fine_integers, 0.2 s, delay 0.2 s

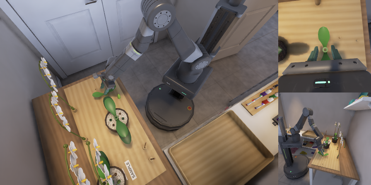R 508 -376 73, 42 -17 -89, -38 -93 0, 44. Base. Camera 708 57 874, -37 -26 -89, -62 79 2
50793,-37567,7302,29115,-5739,7014,4358,0,0,0

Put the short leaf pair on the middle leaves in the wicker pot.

50871,-37641,5708,29198,-5787,6989,4358,-6,-17,0
